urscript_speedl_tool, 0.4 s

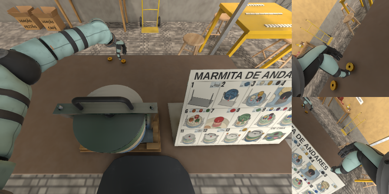R 412 99 181, 0 100 0, -17 0 99, 42, tips 13 12 105, 17 66 105, 3 67 105. L -144 383 521, 0 100 0, -34 0 -94, 46, tips 13 -10 105, 18 -69 106, 3 -69 105. Base. Head 0 43. Camera 437, 0 86 51, 100 0 0

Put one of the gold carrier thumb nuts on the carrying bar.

speedl(in_tool([0.000, 0.000, 0.000, 0.00, 0.00, 0.00]), a=5) # right
rq_move(121) # right
set_thumb([0.000, 0.000, 0.000]) # right
set_index([0.000, 0.000, 0.000]) # right
set_middle([0.000, 0.000, 0.000]) # right
speedl(in_tool([0.001, 0.004, 0.027, 0.00, 0.00, 0.00]), a=5) # left
rq_move(129) # left
set_thumb([0.000, -0.011, 0.000]) # left
set_index([0.000, 0.006, 0.000]) # left
set_middle([-0.001, 0.005, 0.001]) # left
set_base([0.000, 0.000, 0.000])
set_head([0.00, 0.00])
